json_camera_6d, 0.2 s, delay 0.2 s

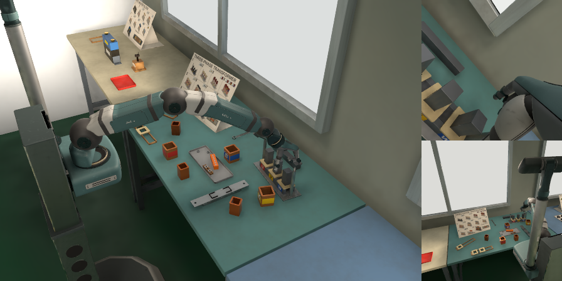R 320 105 1574, 9 90 42, 93 -23 29, 70, tips 15 -12 123, 15 104 124, 6 43 78. Base. Camera 1994, -1 -81 -59
{"arm": {"position": [0.320, 0.105, 1.574], "rotation": [-0.361, -0.361, 0.860, 0.928, -0.230, 0.293], "gripper": 0.070, "thumb": [0.015, -0.012, 0.123], "index": [0.015, 0.104, 0.124], "middle": [0.006, 0.043, 0.078]}, "base": [0.000, 0.000, 0.000]}

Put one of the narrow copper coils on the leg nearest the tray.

{"arm": {"position": [0.290, 0.099, 1.547], "rotation": [-0.283, -0.421, 0.862, 0.957, -0.187, 0.223], "gripper": 0.049, "thumb": [0.015, 0.004, 0.125], "index": [0.015, 0.089, 0.125], "middle": [0.006, 0.044, 0.074]}, "base": [0.000, 0.000, 0.001]}
